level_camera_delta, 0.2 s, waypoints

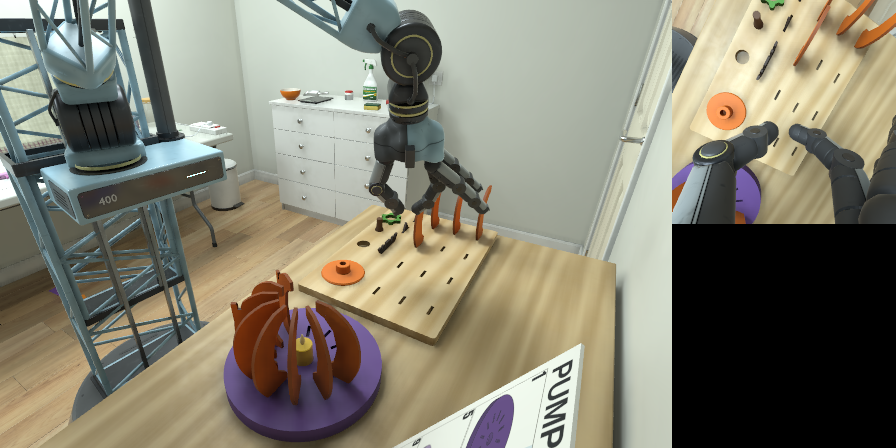R 130 293 650, 10 97 23, 99 -8 -13, 12, tips 0 -19 175, 30 125 157, 0 16 177, -30 125 157. Camera 475, -1 46 89, 100 1 0

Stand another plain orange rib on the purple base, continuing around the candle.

R522499552500524499501t500500500i500500500m500500500r500500500
